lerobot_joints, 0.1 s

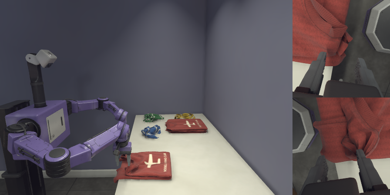R joints 77 34 101 93 -61 -106 1, 522 -89 883, -2 15 -99, 100 0 -2, 51. L joints 87 44 88 105 -60 -94 -2, 486 116 876, -1 -16 -99, -100 0 1, 51. Torso joints 703. Base. Camera 689 -1053 1456, -3 98 -21, 100 2 -3
{"right_j1.pos": 77.2, "right_j2.pos": 34.5, "right_j3.pos": 101.4, "right_j4.pos": 93.2, "right_j5.pos": -61.1, "right_j6.pos": -106.2, "right_j7.pos": 1.2, "right_grip.pos": 54, "left_j1.pos": 86.5, "left_j2.pos": 43.9, "left_j3.pos": 88.3, "left_j4.pos": 104.6, "left_j5.pos": -60.3, "left_j6.pos": -94.4, "left_j7.pos": -1.6, "left_grip.pos": 54, "t1.pos": 702.7, "forward.pos": 0.0, "left.pos": 0.0, "turn_left.pos": 0.0}

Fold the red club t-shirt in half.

{"right_j1.pos": 77.1, "right_j2.pos": 30.0, "right_j3.pos": 104.2, "right_j4.pos": 84.2, "right_j5.pos": -61.0, "right_j6.pos": -106.2, "right_j7.pos": -3.9, "right_grip.pos": 54, "left_j1.pos": 86.5, "left_j2.pos": 41.6, "left_j3.pos": 89.6, "left_j4.pos": 101.0, "left_j5.pos": -58.9, "left_j6.pos": -93.7, "left_j7.pos": -3.4, "left_grip.pos": 54, "t1.pos": 702.9, "forward.pos": 0.0, "left.pos": 0.0, "turn_left.pos": 0.0}
